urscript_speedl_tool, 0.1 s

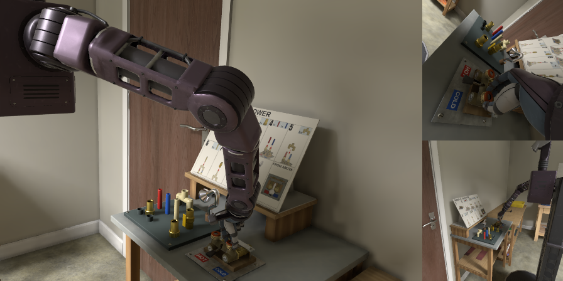R 78 453 808, 20 98 7, -32 0 95, 18, tips 12 23 105, 21 54 105, 5 53 105, -8 34 54, -18 33 49. Base. Camera 513, 1 23 97, 100 -6 0

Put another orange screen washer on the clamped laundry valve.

speedl(in_tool([0.000, 0.000, 0.000, 0.00, 0.00, 0.00]), a=5)
rq_move(205)
set_thumb([0.000, 0.000, 0.000])
set_index([0.000, 0.000, 0.000])
set_middle([0.000, 0.000, 0.000])
set_ring([0.000, 0.000, 0.000])
set_little([0.000, 0.000, 0.000])
set_base([0.000, 0.000, 0.00])
